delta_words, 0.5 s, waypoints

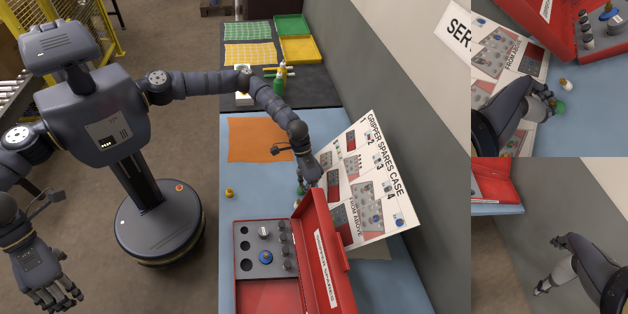R -415 641 166, 0 100 0, 60 0 -80, 96, tips 15 -12 123, 21 106 124, 4 106 125, -13 107 122, -28 104 102. L 220 834 523, 0 100 1, -48 -1 88, 5, tips 15 -36 124, 25 -57 126, 6 -54 125, -10 -40 62, -21 -39 56. Base. Camera 880, -3 78 63, 100 4 0

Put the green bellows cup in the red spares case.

R right 0 L left 59 up 54 near 43 cw 2 close 5t502485495i498508497m500506497r500500496l500499496 B500500500
